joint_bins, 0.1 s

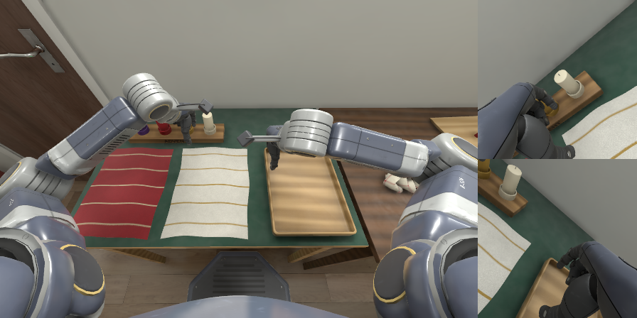R joints 38 78 -80 124 49 -98 76, 417 -96 128, -2 0 -100, 100 4 -2, 42, tips 15 9 125, 16 88 126, 6 43 74, -10 40 66, -22 39 60. L joints 44 71 -72 109 47 -91 51, 506 154 133, -2 0 -100, -100 4 2, 40, tips 15 -10 124, 15 -88 125, 7 -44 75, -10 -40 66, -22 -39 60. Torso joints 466. Base. Head 0 55. Camera 106 0 556, 57 0 -82, 0 -100 0

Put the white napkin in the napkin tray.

118 122 118 125 118 128 136 78 128 125 128 128 125 128 128 128 128 128 128 128 128 128 128 140 120 120 139 124 130 126 78 128 131 128 128 131 128 128 128 128 128 128 128 128 128 128 128 128 128 128 128 128
